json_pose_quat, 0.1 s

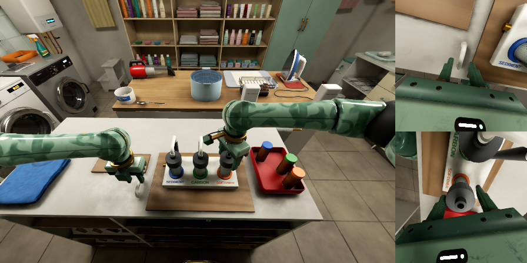R 436 -108 135, 1 0 -100, 88 48 1, 68. L 382 234 76, 1 0 -100, -1 -100 0, 36. Base. Head 0 45. Camera 124 1 589, 71 0 -71, 1 -100 0
{"right": {"position": [0.436, -0.108, 0.135], "rotation": [0.004, 0.512, 0.859, 0.002], "gripper": 0.068}, "left": {"position": [0.382, 0.234, 0.076], "rotation": [0.000, -1.000, 0.003, -0.004], "gripper": 0.036}, "base": [0.000, 0.000, 0.000], "head": [0.007, 0.786]}

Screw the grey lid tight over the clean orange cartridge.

{"right": {"position": [0.435, -0.108, 0.134], "rotation": [0.003, 0.307, 0.952, -0.003]}, "left": {"rotation": [0.000, -1.000, 0.003, -0.003]}, "head": [0.005, 0.786]}
